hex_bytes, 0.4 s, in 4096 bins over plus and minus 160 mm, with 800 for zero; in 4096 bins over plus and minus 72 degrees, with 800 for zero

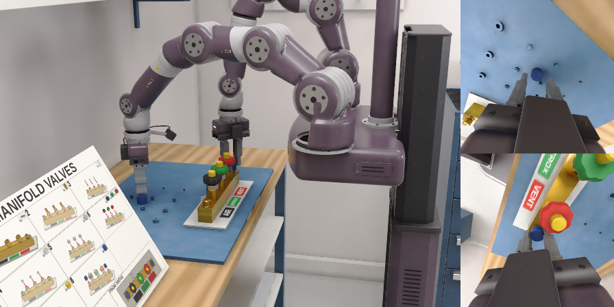R -5 503 1533, 0 100 0, -91 0 -42, 27. L -247 530 1421, 0 100 0, -16 0 99, 41. Base. Camera 590, -1 30 95, 100 2 0

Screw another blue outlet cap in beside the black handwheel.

800800800800800800C107F87F284B80080080091A800800800
